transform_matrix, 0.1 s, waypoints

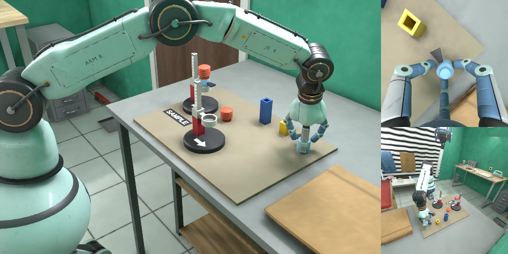R 536 -394 45, 17 8 -98, -4 -100 -9, 43, tips 0 -30 147, 26 15 146, -26 15 146. Base. Camera -312 -800 639, 61 61 -52, 69 -72 -3
matrix: 0.984 -0.038 0.174 0.536 -0.053 -0.995 0.084 -0.394 0.170 -0.092 -0.981 0.045; gripper: 0.043; thumb: 0.000 -0.030 0.147; index: 0.026 0.015 0.146; middle: -0.026 0.015 0.146
base: 0.000 0.000 0.000

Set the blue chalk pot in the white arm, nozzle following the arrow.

matrix: 0.984 -0.038 0.174 0.536 -0.053 -0.995 0.084 -0.394 0.170 -0.091 -0.981 0.047; gripper: 0.035; thumb: 0.000 -0.025 0.147; index: 0.022 0.013 0.146; middle: -0.022 0.013 0.146
